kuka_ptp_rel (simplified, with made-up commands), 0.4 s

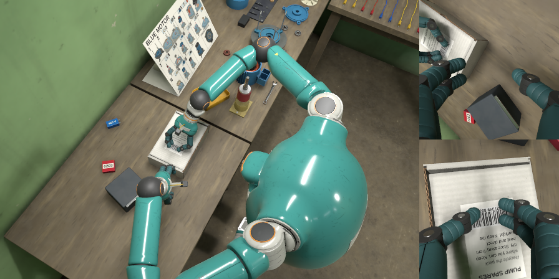R joints 88 52 -83 105 84 -44 73, 476 -5 893, 16 51 -84, 99 -5 16, 22, tips 0 -20 145, 12 20 147, -12 20 146. L joints 76 81 -59 125 104 -64 -1, 389 161 984, 5 -44 -90, -49 77 -40, 58, tips 0 38 145, 12 -37 146, -12 -37 147. Torso joints 470. Base. Camera 124 471 2086, 19 -42 -89, -87 -48 5

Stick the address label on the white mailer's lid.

R: PTP_REL {A1 0.90, A2 0.98, A3 0.86, A4 1.38, A5 0.31, A6 -0.60, A7 0.63}
R: GRIP(29.7)
R: SET_thumb({thumb_x 0.0, thumb_y -3.4, thumb_z 0.5})
R: SET_index({index_x 0.0, index_y 1.7, index_z -0.1})
R: SET_middle({middle_x 0.0, middle_y 3.2, middle_z 0.8})
L: PTP_REL {A1 0.05, A2 0.16, A3 0.07, A4 0.33, A5 -0.04, A6 0.06, A7 0.22}
L: GRIP(59.3)
